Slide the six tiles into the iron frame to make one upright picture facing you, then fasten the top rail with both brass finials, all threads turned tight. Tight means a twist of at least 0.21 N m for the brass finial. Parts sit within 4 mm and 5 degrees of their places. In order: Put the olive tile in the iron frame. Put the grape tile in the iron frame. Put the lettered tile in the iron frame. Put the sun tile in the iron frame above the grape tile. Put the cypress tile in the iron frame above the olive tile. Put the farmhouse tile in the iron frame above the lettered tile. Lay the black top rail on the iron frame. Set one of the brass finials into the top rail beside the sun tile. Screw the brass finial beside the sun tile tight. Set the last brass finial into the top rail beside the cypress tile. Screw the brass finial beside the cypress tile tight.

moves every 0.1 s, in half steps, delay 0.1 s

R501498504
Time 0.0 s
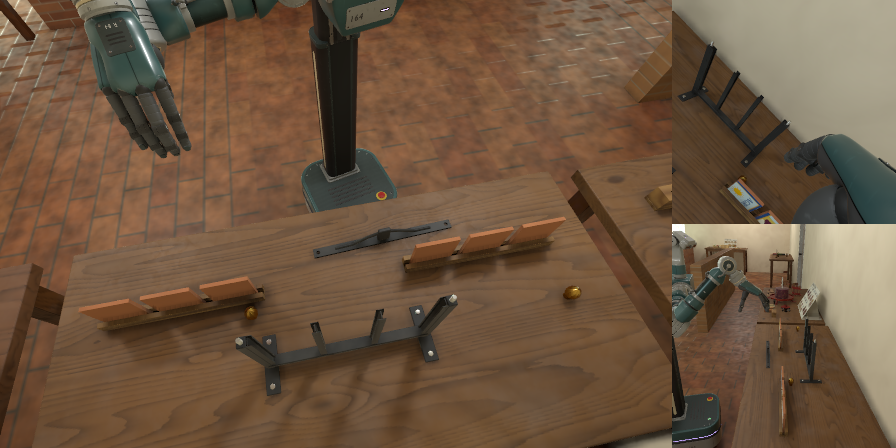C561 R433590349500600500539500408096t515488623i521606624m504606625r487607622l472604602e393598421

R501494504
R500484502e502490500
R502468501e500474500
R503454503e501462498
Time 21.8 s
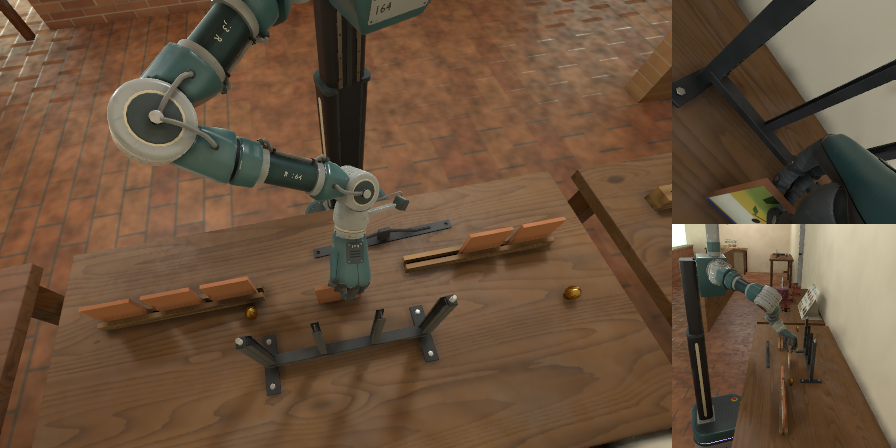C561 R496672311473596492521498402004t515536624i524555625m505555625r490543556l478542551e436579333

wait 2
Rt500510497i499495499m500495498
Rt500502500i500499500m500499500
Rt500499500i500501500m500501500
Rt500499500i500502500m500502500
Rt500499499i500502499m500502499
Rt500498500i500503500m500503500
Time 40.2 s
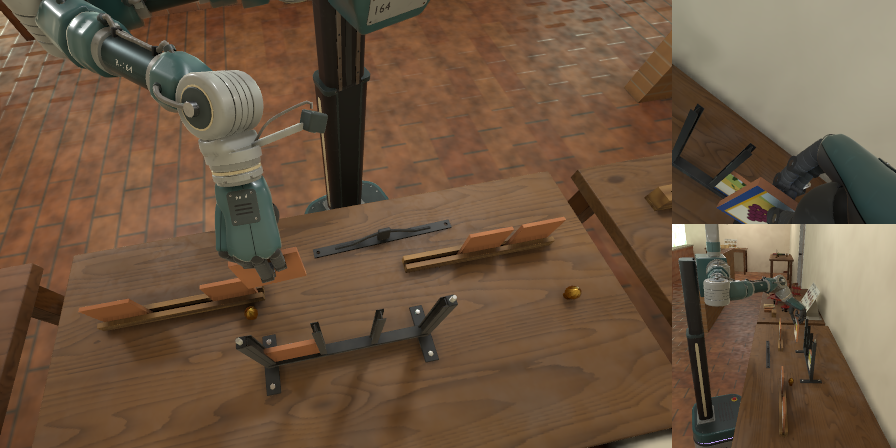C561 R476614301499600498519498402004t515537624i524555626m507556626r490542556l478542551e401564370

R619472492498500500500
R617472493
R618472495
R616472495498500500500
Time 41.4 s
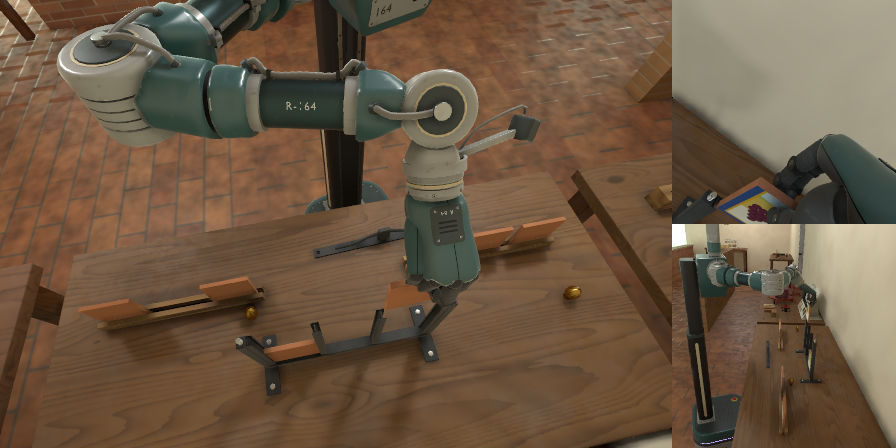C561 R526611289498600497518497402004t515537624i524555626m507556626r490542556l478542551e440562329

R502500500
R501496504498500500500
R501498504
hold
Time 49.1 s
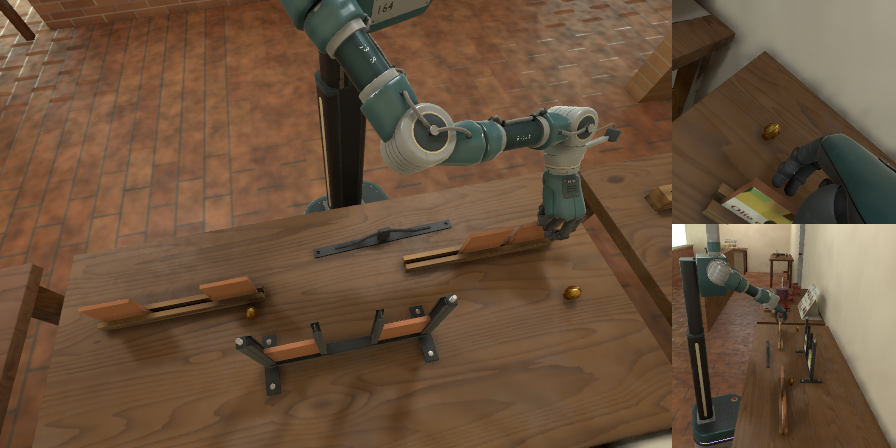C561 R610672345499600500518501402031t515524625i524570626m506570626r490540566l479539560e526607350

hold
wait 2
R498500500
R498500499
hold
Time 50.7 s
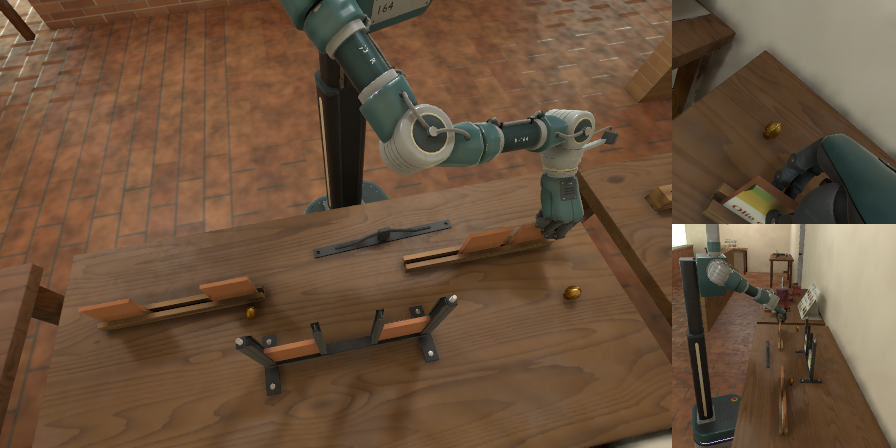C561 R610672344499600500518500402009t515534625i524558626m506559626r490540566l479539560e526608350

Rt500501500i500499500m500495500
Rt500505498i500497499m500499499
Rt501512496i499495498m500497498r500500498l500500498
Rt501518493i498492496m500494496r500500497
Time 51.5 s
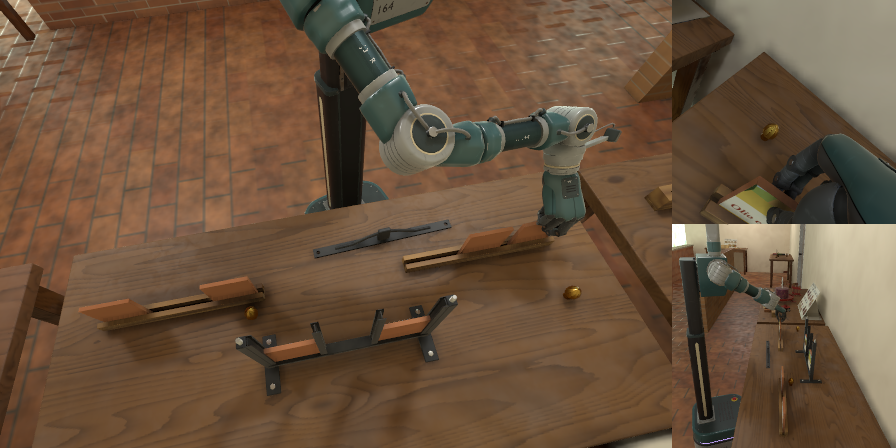C561 R610667344500600500518500402004t516537624i525555625m507556625r490540562l479540556e525606348

R498418500r500500497l500500498
R498400500r500501497l500500498e504458474
R498388499e506436466
R493386497r500501498l500501498e505420462
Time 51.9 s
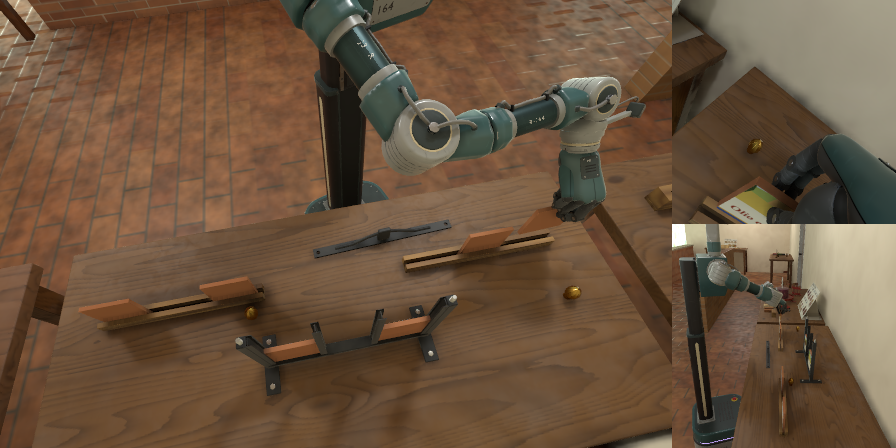C561 R610649344500600500518500402004t515537624i525555625m506556625r490541558l479540553e526598343

R475390489e491412455
R452402480e468424450
R429422469r500501499l500501499e442448448
R413444461e422472449
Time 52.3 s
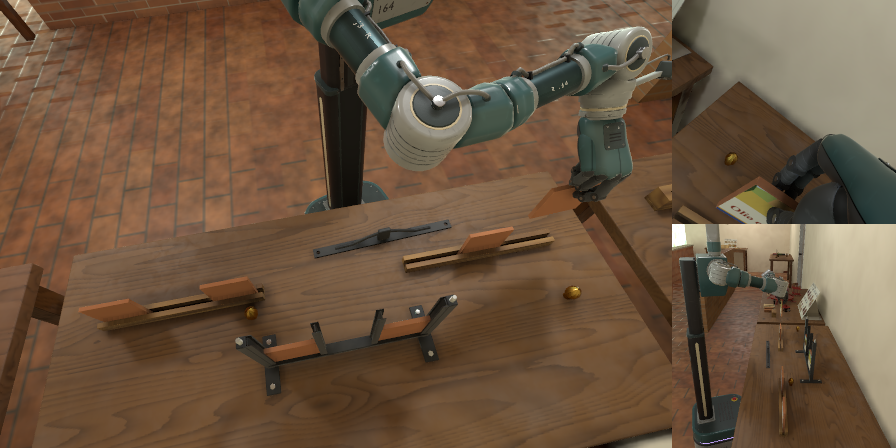C561 R602629340500600500518500402004t515537624i525555625m506556625r490541557l478541552e520583333

R401462456e408482452
R398472452499502502500r499502499l500500499e402488457
R399474454e399486464
R399476454e397486471
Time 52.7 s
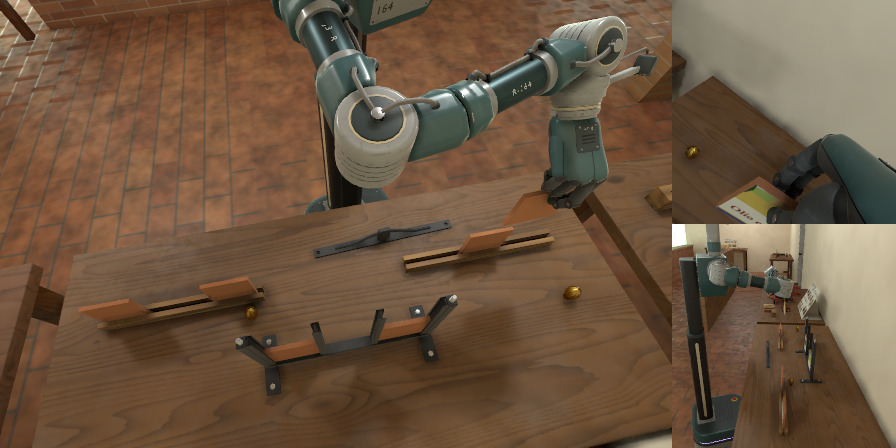C561 R581623331500600499518499402004t515537624i525555625m506556625r490543556l478542551e500580325

R399474454e390486477
R399476454499500502500e392482485
R401474456e389480491
R401474456e387480500
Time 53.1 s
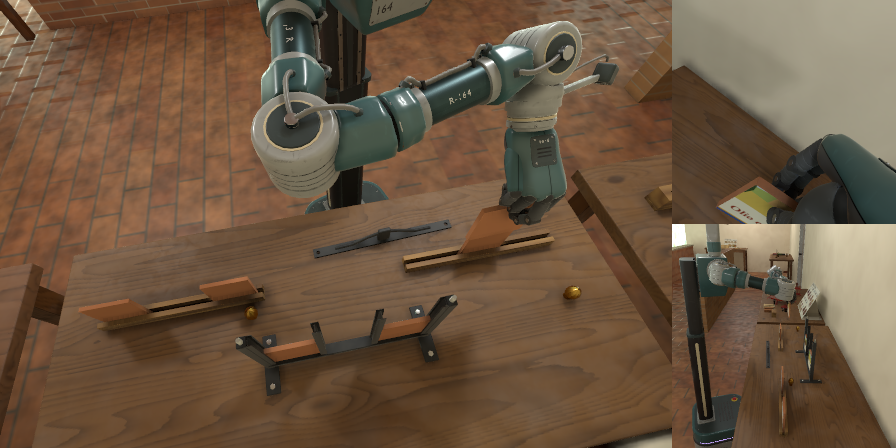C561 R563618322499600499518499402004t515537624i525555625m506556625r490543556l478542551e483578321

R399474456500500502500e385480509
R399474456e385482517
R399476456499500502500e387482525
R401474456e388480533
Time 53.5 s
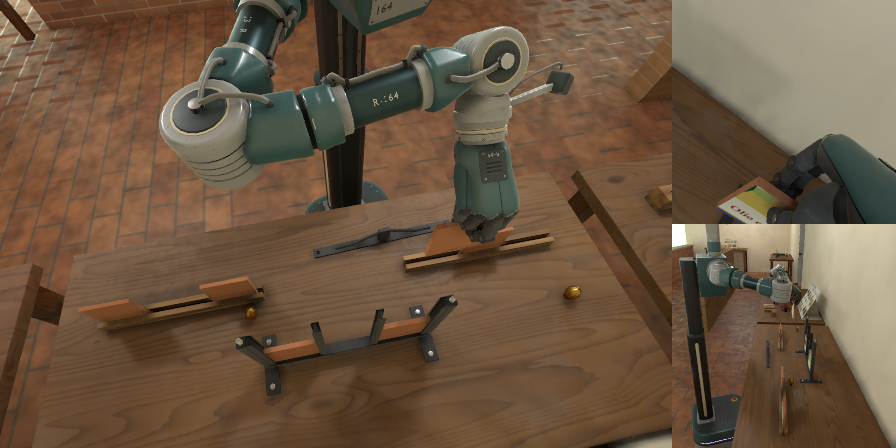C561 R543614313498600499518499402004t515537624i525555625m506556625r490543556l478542551e460574323

R401474456499500502500e392478540
R401474456e394486548
R399474456
R399474456499500502500
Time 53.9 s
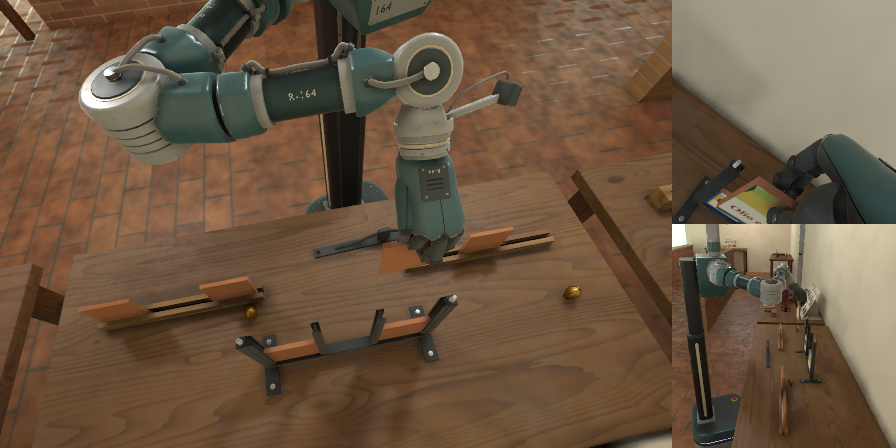C561 R520608302498600498518498402004t515537624i525555625m506556625r490543556l478542551e434570333

R407478456
R420484459
R439496459
R458508454
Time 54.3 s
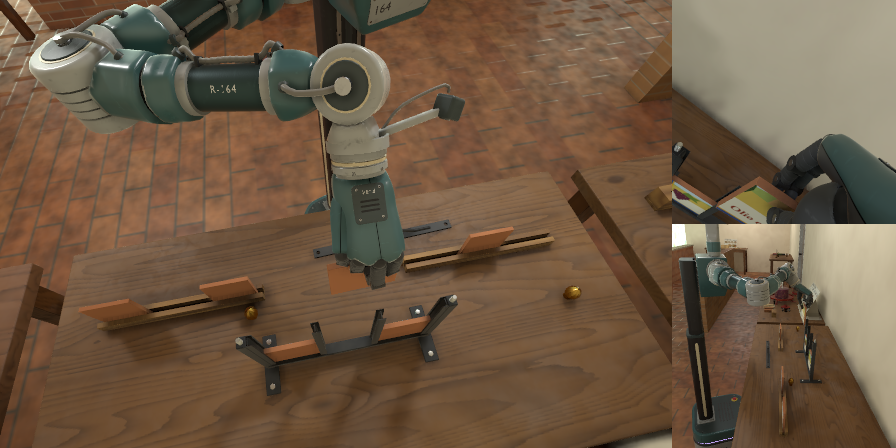C561 R503605293497600497518498402004t515537624i525555625m506556625r490543556l478542551e421567343

R476522452t503518494m499491496
R492528457
R501524471
R504510489498500500500
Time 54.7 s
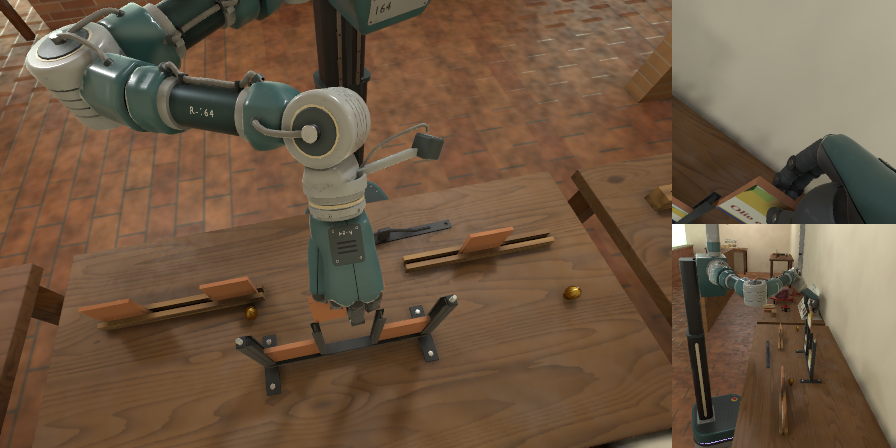C561 R500610284497600498518498402004t516537625i525555625m506556625r490543556l478542551e420568344

hold
hold
hold
hold
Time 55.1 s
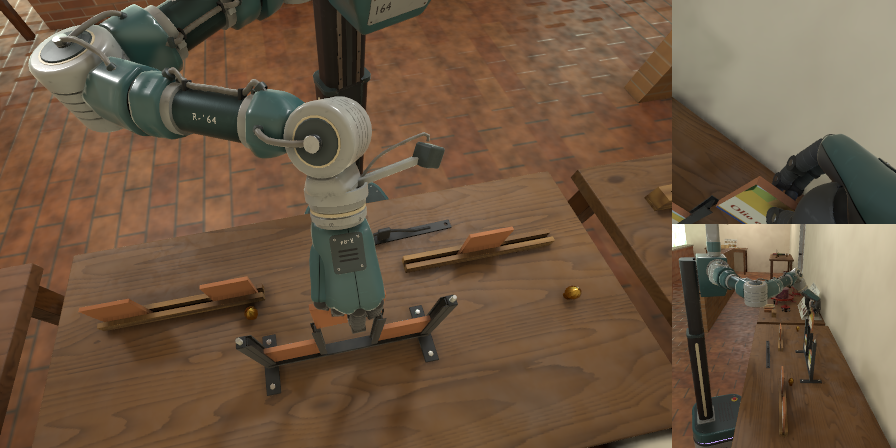C561 R500611283497600497518498402004t516537625i525555625m506556625r490543556l478542551e421569343

hold
R503498503
R505496503
hold
R503496503
R501498504
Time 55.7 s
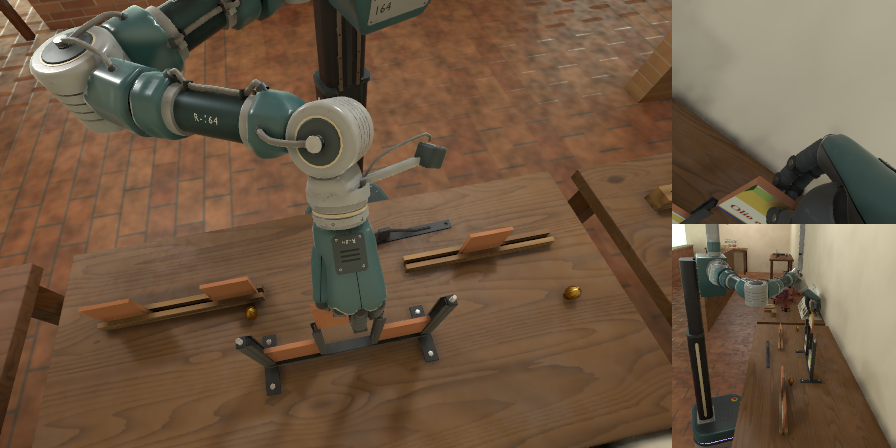C561 R500611283497600497518498402004t516537625i525555625m506556625r490543556l478542551e421569343

hold
hold
R501502504
R499508504
R499510504
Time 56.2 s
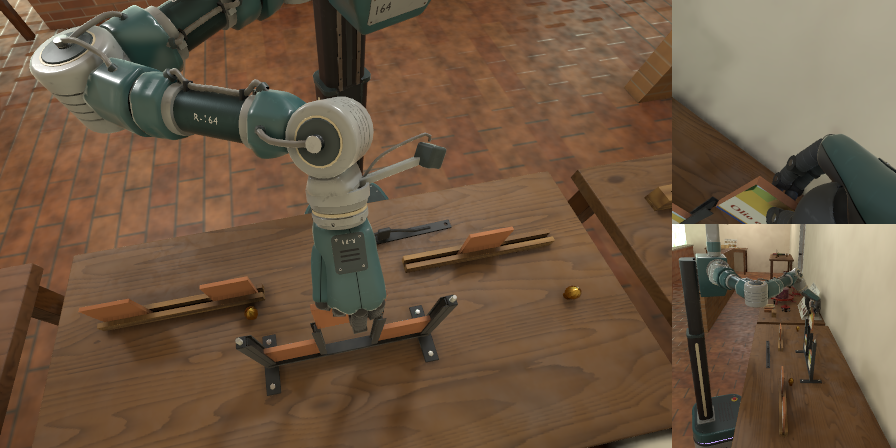C561 R500611284497600497518498402004t516537625i525555625m506556625r490543556l478542551e421569343

R499510504500502502500
R501510504
R501510504
R501510504
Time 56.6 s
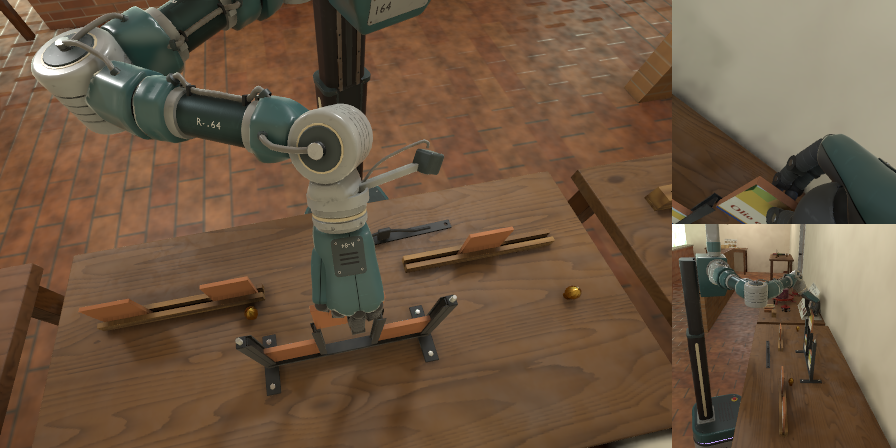C561 R500614284496600497517498402004t516537625i525555625m506556625r490543556l478542551e421570343

R501510504500500500500
R501510504
R500506502
R500502502
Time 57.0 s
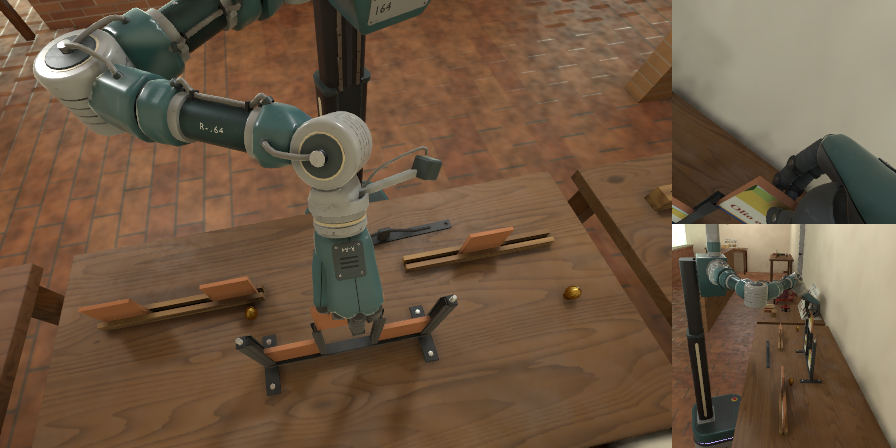C561 R500616284496600497517498401004t516537625i525555625m506556625r490543556l478542551e421570343

hold
hold
R501500504
R501518504
R501540504
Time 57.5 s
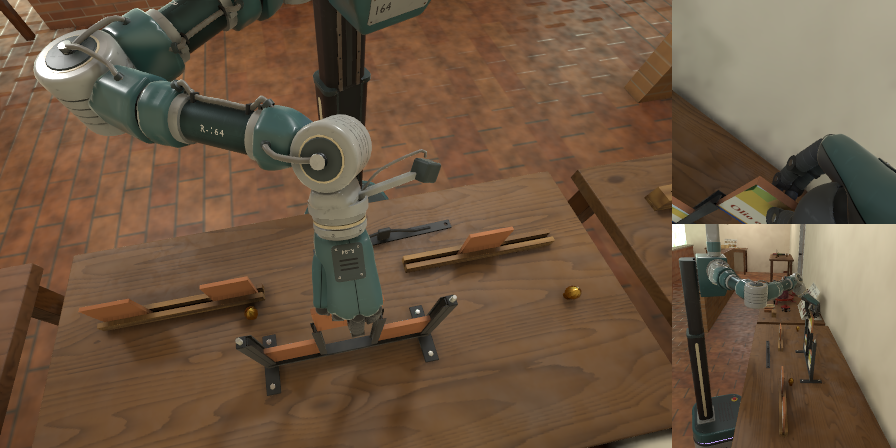C561 R500617284496600497517498401004t516537625i525555625m506556625r490543556l478542551e421570343

R501560504
R503572503e502514500
R501588504e507514496
R500596502e509522496
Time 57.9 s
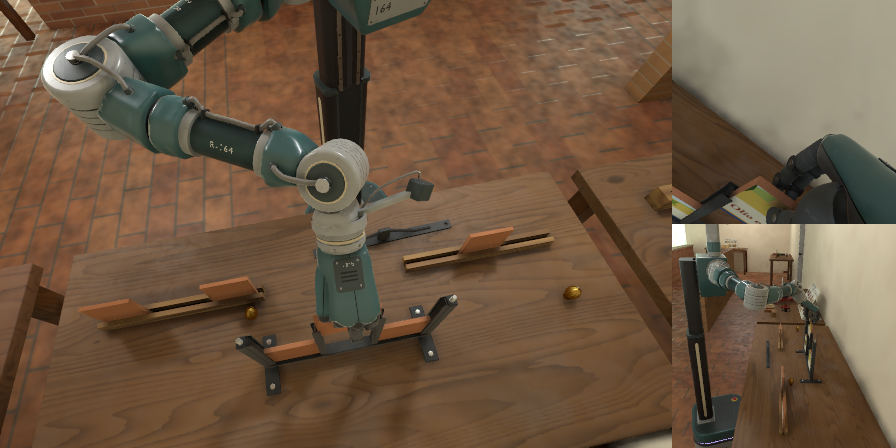C561 R500630284496600498517498401004t516537625i525555626m506556625r490543556l478542551e422573343

R501604504
R501604504
R501596504
R499584504500500500500
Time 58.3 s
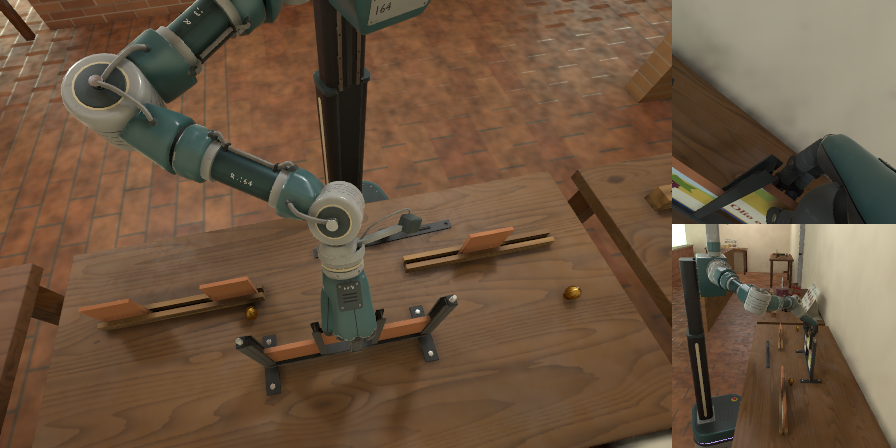C561 R500651284496600498517499401004t516537625i525555626m506556625r490543556l478542551e425580342

R501560504
R501536504
R501520504
R501514504
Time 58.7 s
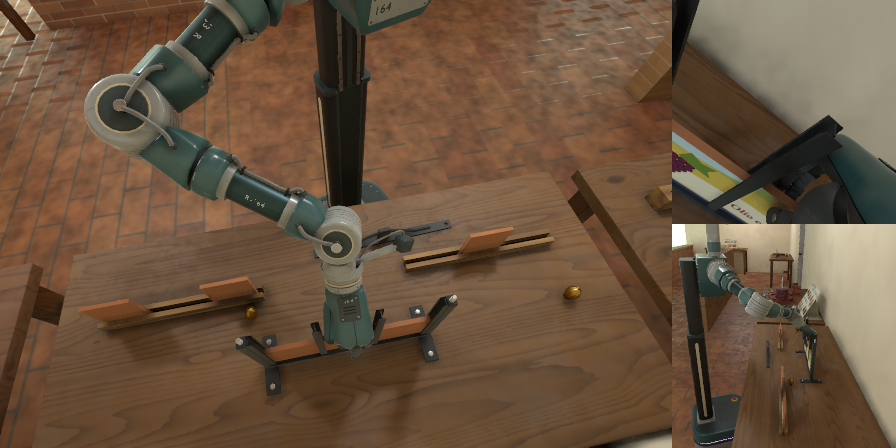C561 R500662284496600498517499401004t516537625i525555626m506556626r490543556l478542551e426584341

R501508504
hold
hold
Rt502509497i498495498m500495497
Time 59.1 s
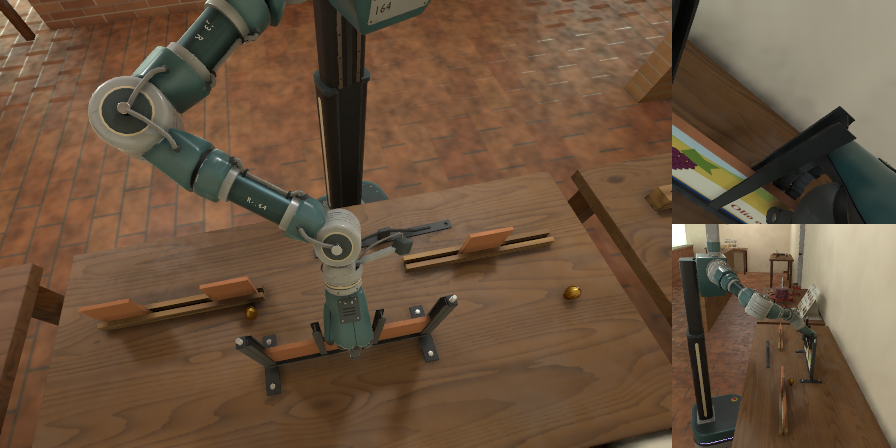C561 R500664284496600498517498401006t515536625i524557626m506557626r490543556l478542551e427585341

R501500504t500501500i500500501m500500501
Rt500499500i500501500m500501500
R501494504t500499500i500502500m500502500
R501472504t500498499i500502499m500502499
R500440502t500497500i500502500m500503500
R500408502t500492500i500508500m500507500r500498504l501499503e481460505
R500388502t500490500i500512500m500511500l500499503e481454505
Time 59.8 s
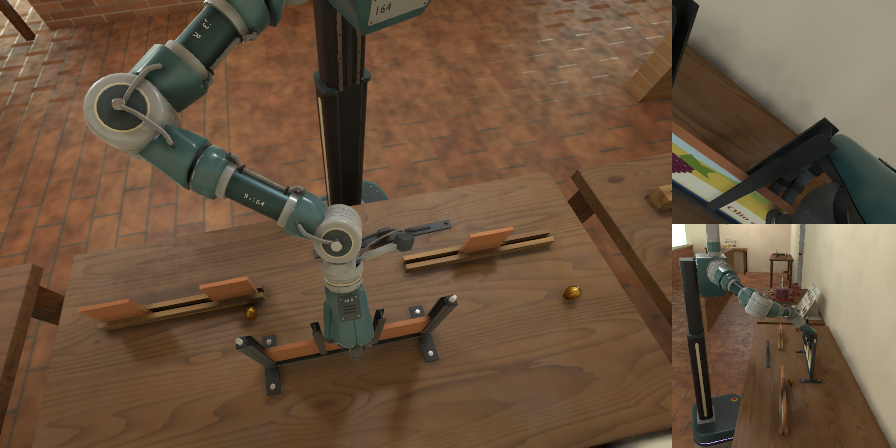C561 R500657284496600498517498401012t515533624i524559626m506560626r490543556l478542551e425580342

R500382502r500498507l501498506
R500380502i499505500r500500504l500499504
R491384506502500500500r500500504l500500503
R478392511501500496500l500500502
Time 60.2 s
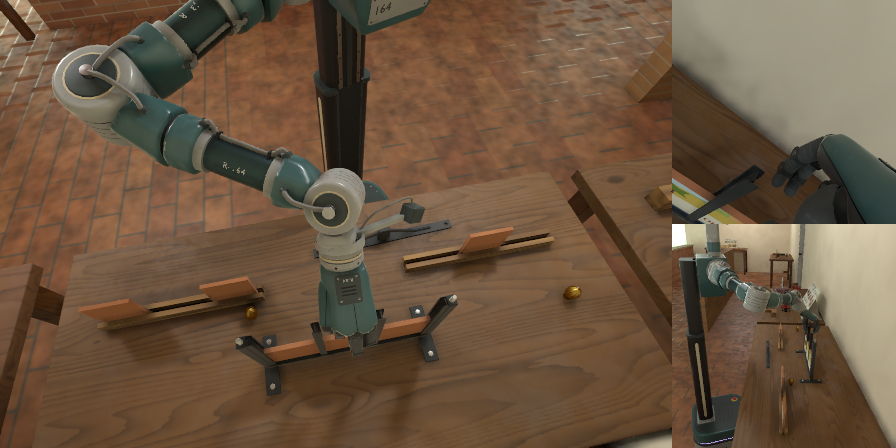C561 R500633284496600498517498402031t515524624i524570626m506570626r490541563l478540557e421573343

R444426524503500487500r500500502
R410462536505500478500r500500502
R387492545505500476500l501500501
R385504546505498476500r500499501
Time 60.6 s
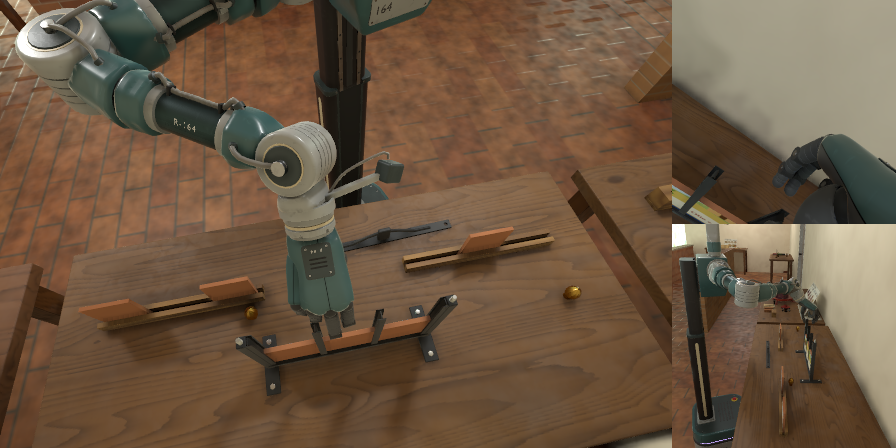C561 R487620289506600500517499401031t515524624i523570626m506570626r490541565l478540558e406564360

R389516545505498478500
R392526540507498478500e456456611
R400538536508500473500
R405544531507500468500e481480576
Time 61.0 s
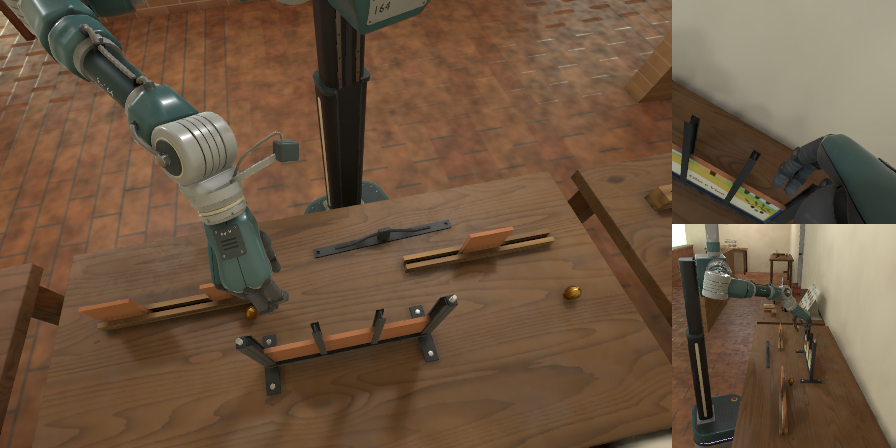C561 R465624297522597504518500402031t515524624i523570626m506570626r490540566l479540559e397555382

R402552529507500470500e485506565
R400556528505500470500e484544563
R402560529505500470500e487570557
R404564529505500470500
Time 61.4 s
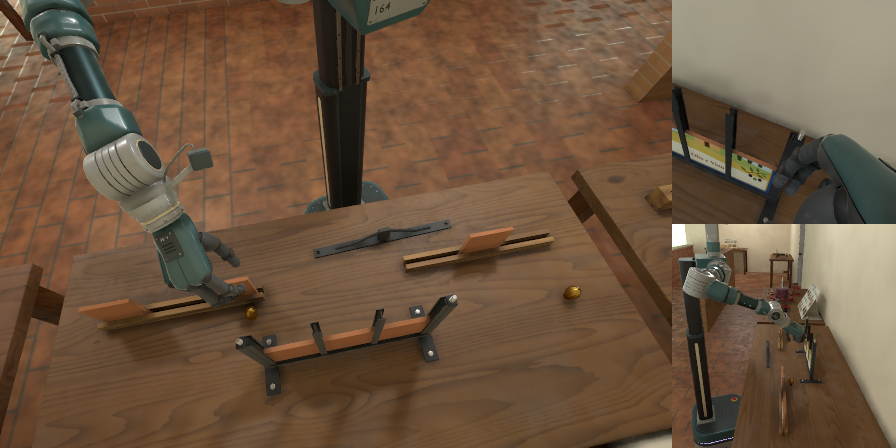C561 R446635303543590508518500402031t515524624i523570626m506570626r490540566l479540559e394561395

R412564529505498470500
R422560527507498468500e507594521
R442572524504498474500e513594503
R462590521e518590500
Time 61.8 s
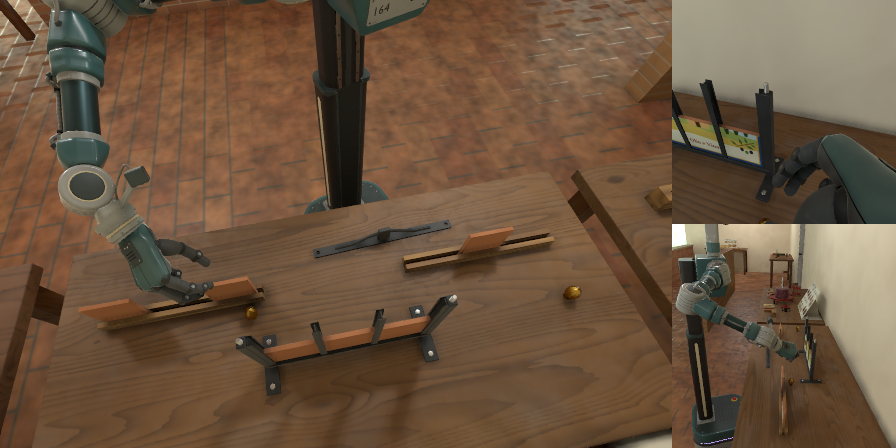C561 R428647308561578511518500402031t515524624i523570626m506570626r490540566l479540559e395579401

R487598515e522586499
R509590510e531600503
R515574505e541606509
R511558504e543596506
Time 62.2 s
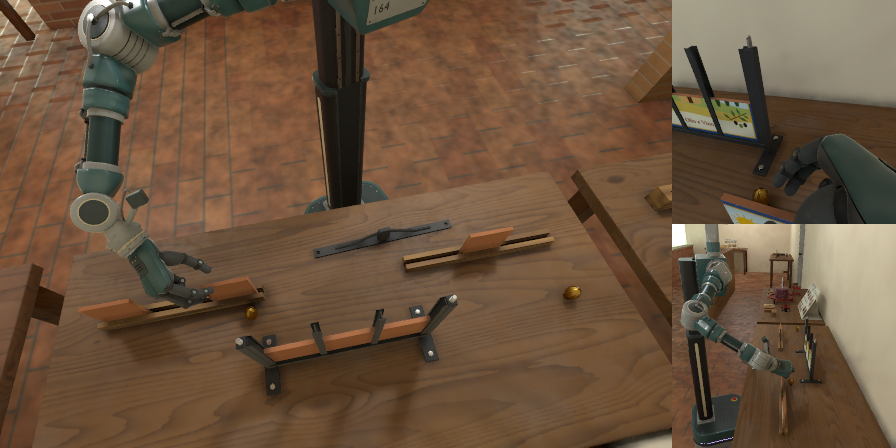C561 R426666311563576512519500402031t515524624i523570626m506570626r490540566l479540559e401598402

R504536501e531562501
R502516501
hold
R502498501500500500500
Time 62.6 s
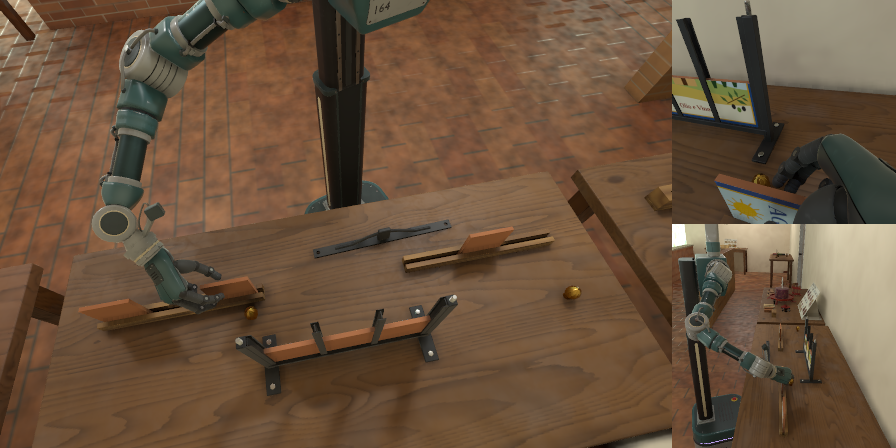C561 R427673311563577512518500402031t515524624i523570626m506570626r490540566l479540559e405606403

hold
R498498499i500498500m500499500
R490498494t500505499i500496499m500497499
R486498491t500503500i500498500m500497500
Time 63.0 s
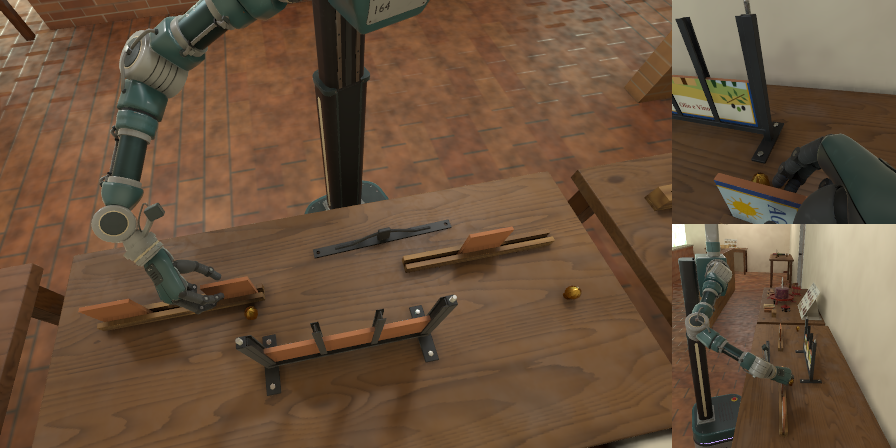C561 R426673311563577512519500402031t515524624i523569626m506570625r490540566l479540559e405606403

R490498492t500506499i500497499m500497499
Rt500498500i501500500m501500500
Rt500499500
Rm500501501
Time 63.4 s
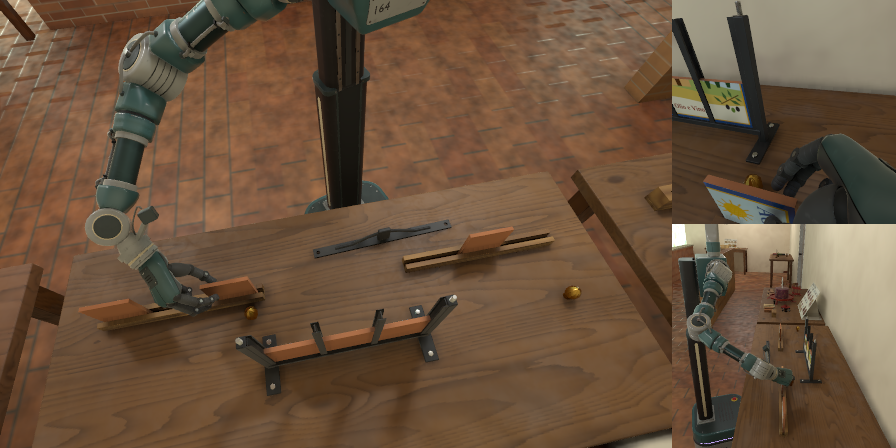C561 R425673309563576512519500402026t515526624i524567625m507568625r490540566l479540559e405606401

Rt500499500i499500500m499500500
Rt500504500i499495500m500495500
Rm500495500
Ri500495500m500495500
Rt500503500i500495500m500495500
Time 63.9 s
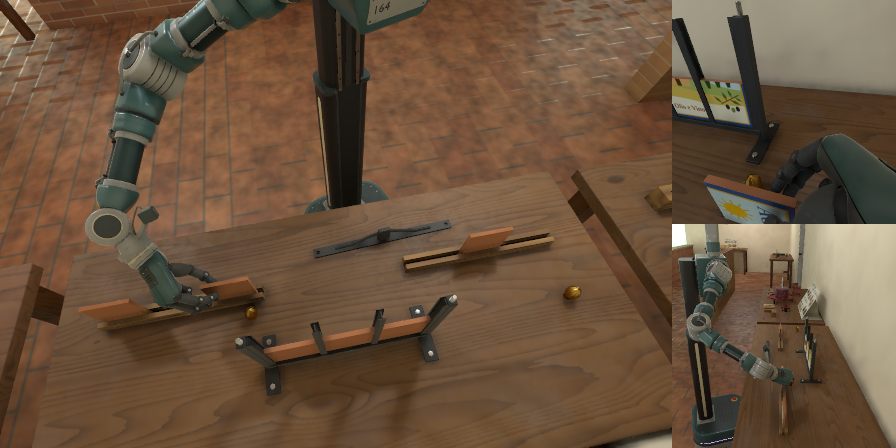C561 R425673309563577512518500402018t515530624i523562625m506563625r490540566l479540559e405606401

Ri500495500m500495500
Rt500503500i500495500m500495500
Rt500503501i500495500m500495500
Rt500503500i500495500m500495500
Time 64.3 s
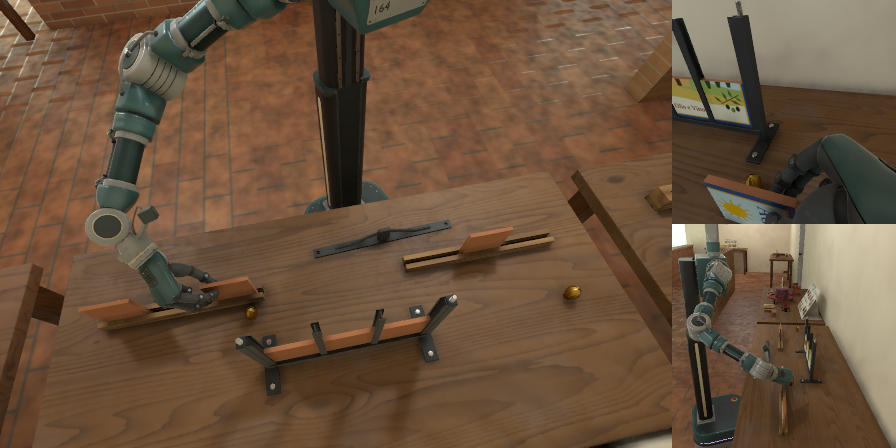C561 R425673309563577512518500402009t515533624i524556626m506556625r490540566l479540559e405606401

Rt500504500i500495500m500495500
Rt500503499i500499499m500499499
Rt501511497i499496498m499497498r500500499l500500499
Rt501518494i498494497m499494496r500500497l500500497
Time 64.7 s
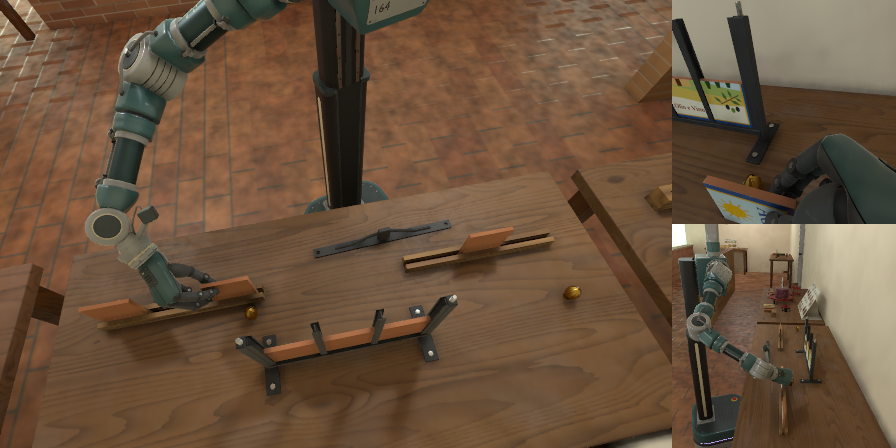C561 R424672309563577512518500402006t515533625i524554626m507554626r490540566l479540559e405606401

Rt502519493i498491496m499492495
Ri498490496m500491495r500500497
R502492501499500504500r500500497l501501498
R505484503498502511500l501501498
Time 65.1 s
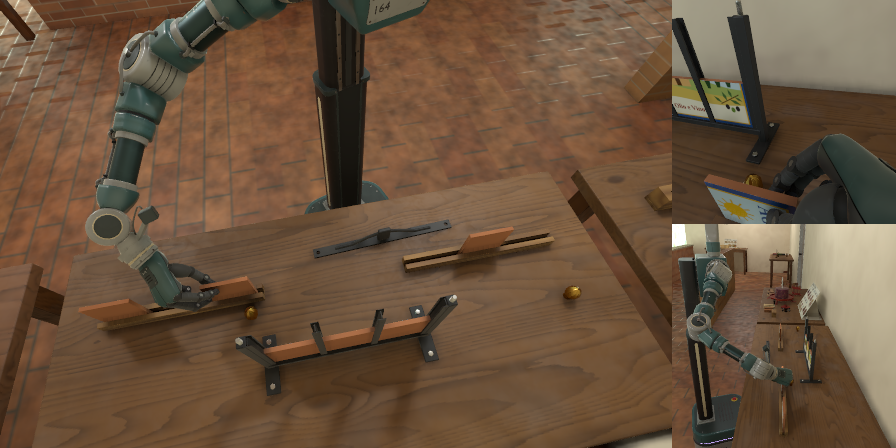C561 R425672309563577512519500402004t515535624i524554625m507554625r490540562l479540556e405606401

R509474504496502519500m499491496r500500497l501501498
R515472505495500530500r500501497l500500498
R517470502494500536500
R519472504493500539500r500501498l500500498
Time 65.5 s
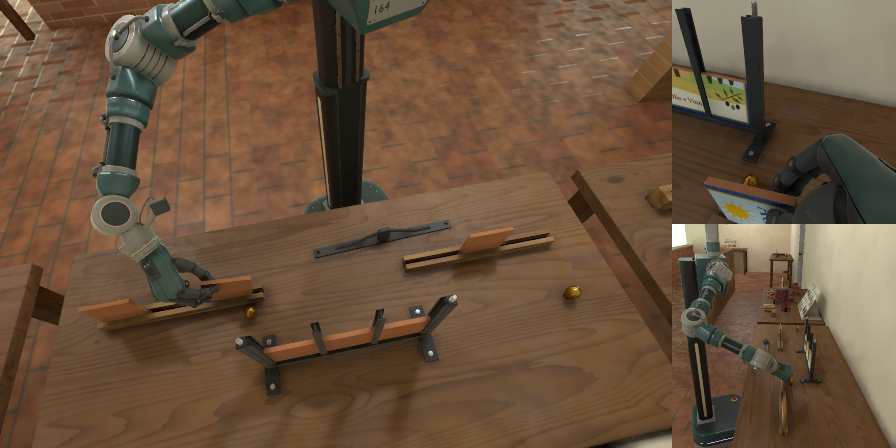C561 R426668310547588509518500402004t516535624i524554625m507554625r490541558l479541553e400596405

R519476504493500539500
R522478505493500539500
R522482505492500537500r500501499l500501499e482422476
R526486506494498534500e491452480
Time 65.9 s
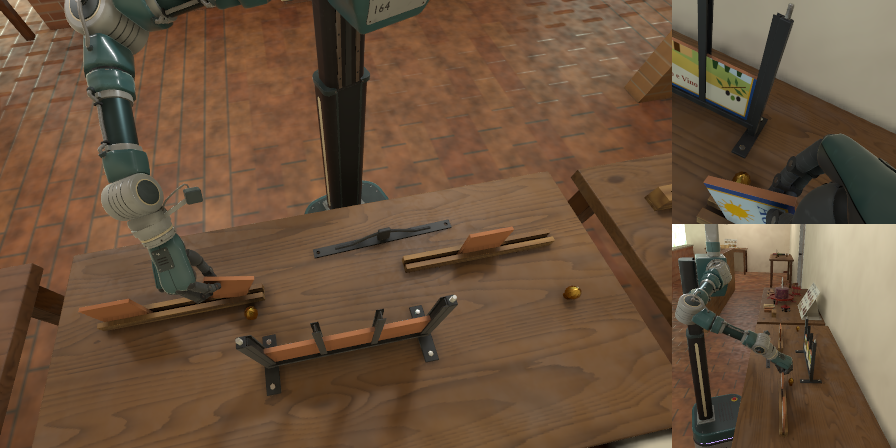C561 R428665310525597505517500402004t516535624i524554625m507554625r490541557l478541552e396583404

R526488504494498536500
R526490504493500539500r500501499
R524494505491500539500
R522498505491500539500
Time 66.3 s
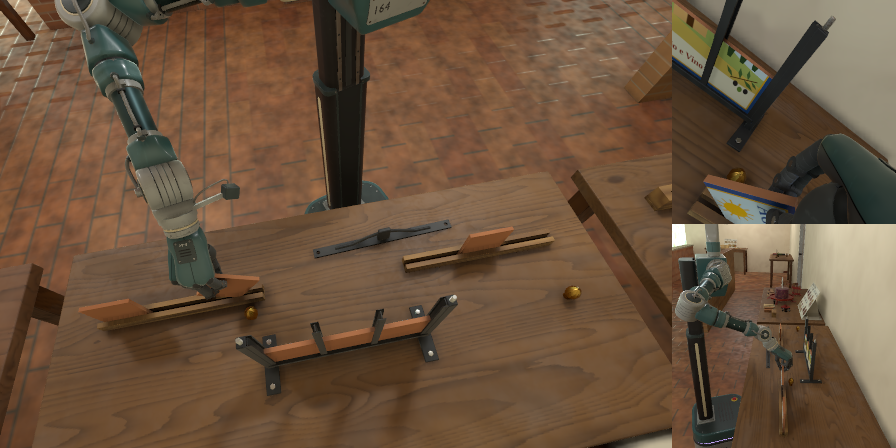C561 R432663311500600500518500402004t516535624i524554625m507554625r490542556l478542551e395579403

R521500503493500539500
R519502502493500541500e500484447
R519504504493500541500e497422390
R522510505493500539500e509400354
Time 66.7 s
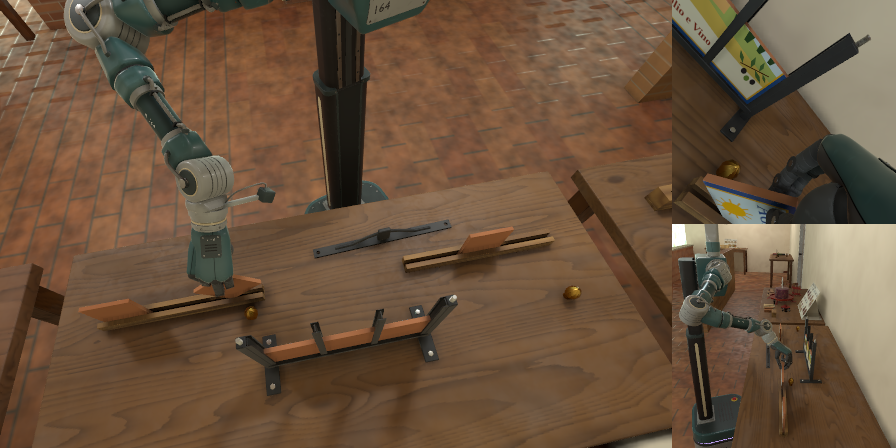C561 R435663311473596495518500402004t516535624i524554625m507554625r490543556l478542551e396584400

R526514504492500537500e533424344
R525516502493500539500
R523520503493500539500
R521522503493500539500
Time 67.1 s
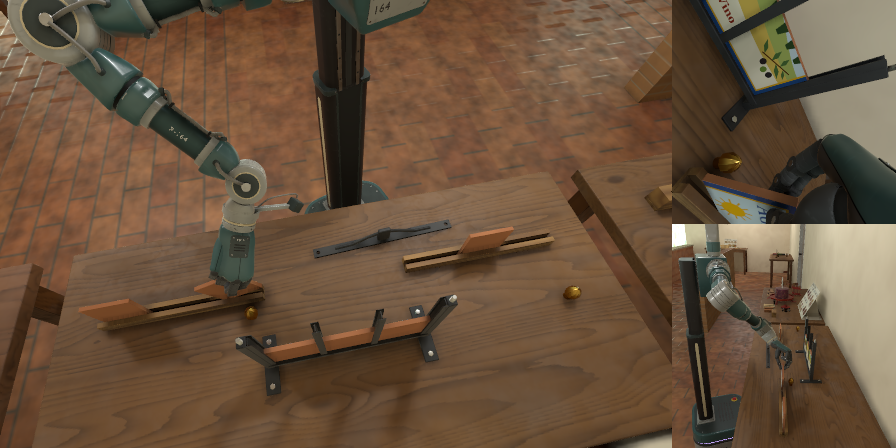C561 R438666312449585490518500402004t516535624i524554625m507554625r490543556l478542551e401568370

R518522506493500539500e582516388
R518522506492500537500e580536411
R514520505494500528500e560538443
R509516504496500519500e536530469
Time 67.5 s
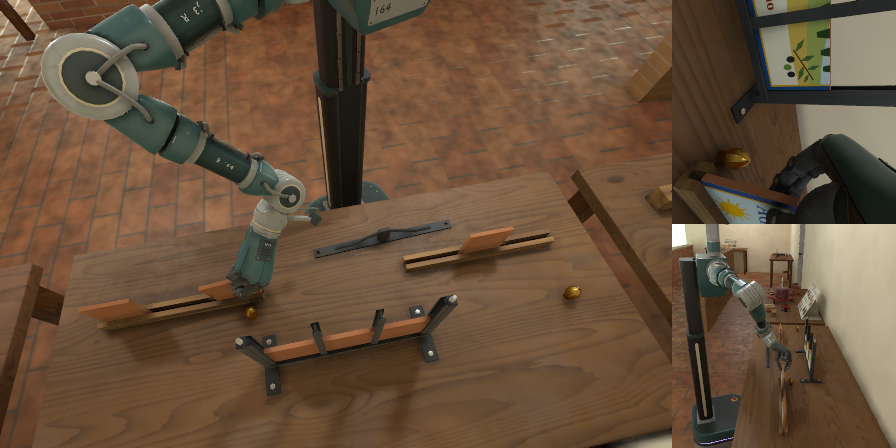C561 R441670312429569486518499402004t516535624i524554625m507554625r490543556l478542551e417570347

R503512503
R501512504501500504500
R500508502
hold
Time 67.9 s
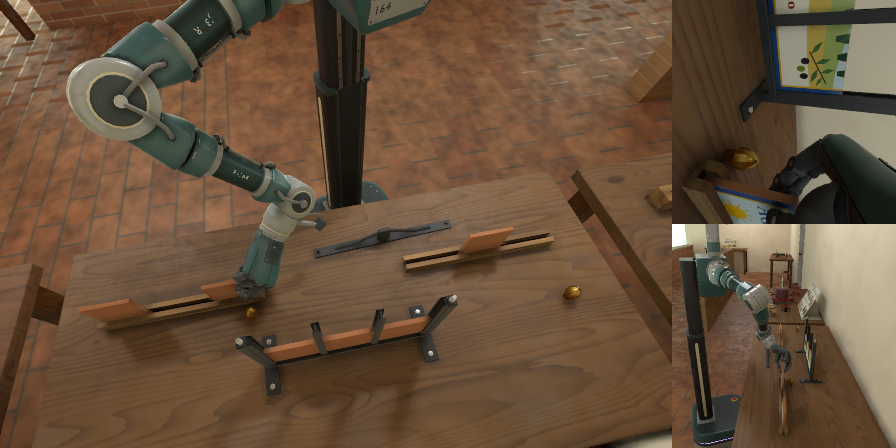C561 R442673312425564486518500402004t515535624i524554625m507554625r490543556l478542551e423575342

hold
R500500502
Rt501508498i499496499m499496498e492504508
R500498502t500499500i500501500m500501500
hold
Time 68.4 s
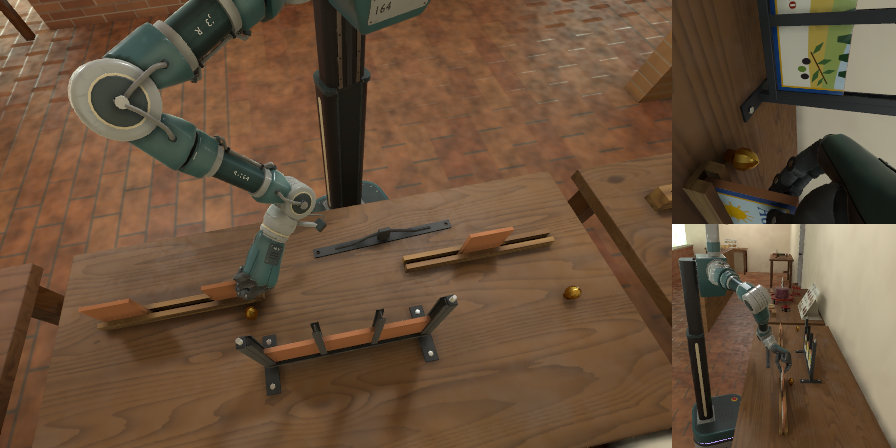C561 R442673312425564486518500402005t515534624i524554625m507554625r490543556l478542551e423576342

Rt500499500i500502500m500502500
R501494504t500498500i500502500m500502500e488500511
R503490503499500496500t500497500i500503500m500503500e478498520
R499490504501500487500t500492500i500511500m500511500r500498503l500499501e468492530
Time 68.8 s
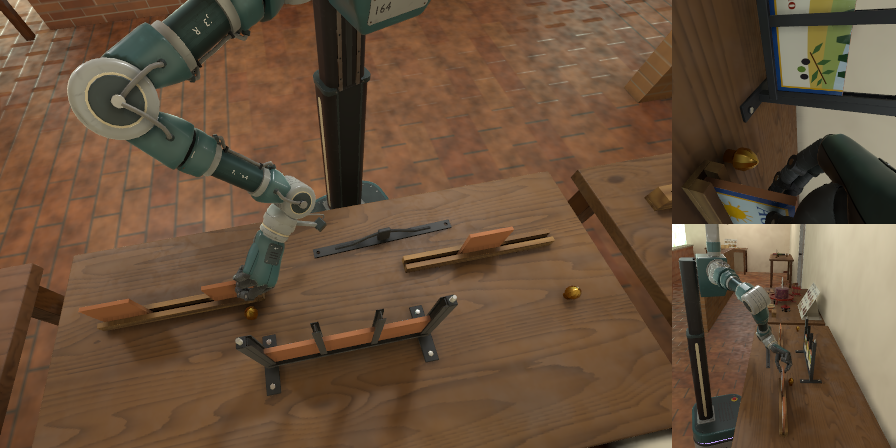C561 R442672312425565486518500402011t515531624i524557625m507557625r490543556l478542551e420576344

R495494503505500478500t500490500i500513500m500513500r500498506l501498505e453484546
R490494500507500468500t500493500r500498506l500499504
R485494499506500464500t500498500r500500502l500499503
R485496499505500462500m499501500r500500502l501498503
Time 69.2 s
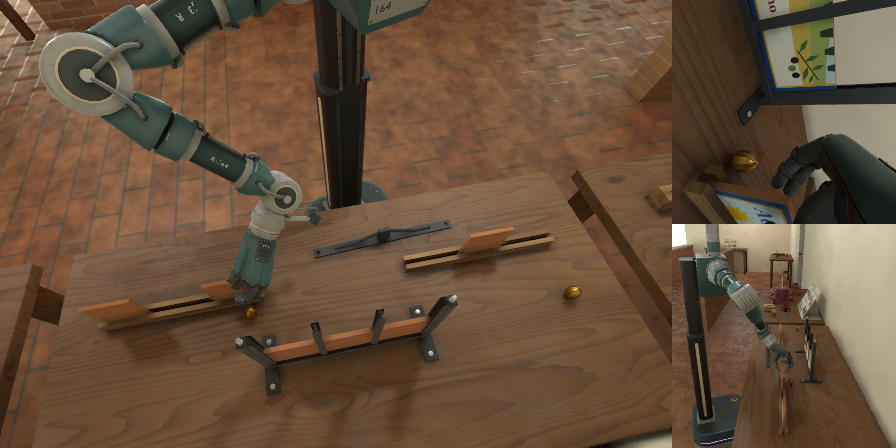C561 R440672312439579489518500402032t515523624i524570625m507570625r490540562l478540555e411571354

R484496500507500461500r500500502
R484496500507500459500r500499503l501499502
R484496500507500459500r500500502l500500501
R484498500507500459500r500500502
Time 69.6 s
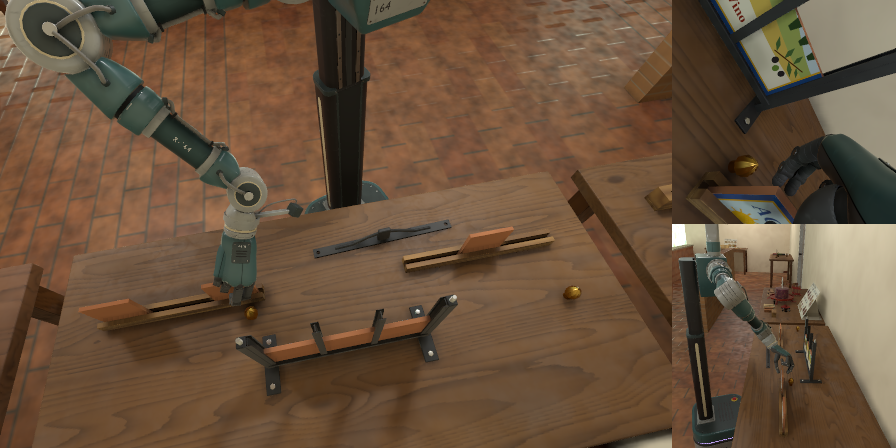C561 R438672312463593493518500402031t515524624i524570625m506570625r490540565l479538558e402565367

R484498500507500459500l500501501
R484500500507500461500
R485500499508500463500l500501501
R487500499505500470500
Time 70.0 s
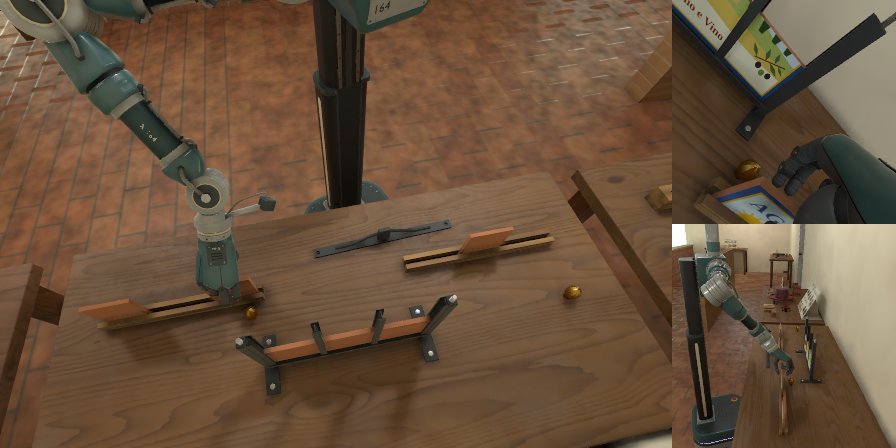C561 R436672312489599498518500402031t515524624i524570625m506570625r490540566l479539559e399562376

R492498500505500476500
R497498503503500487500
hold
R502500501
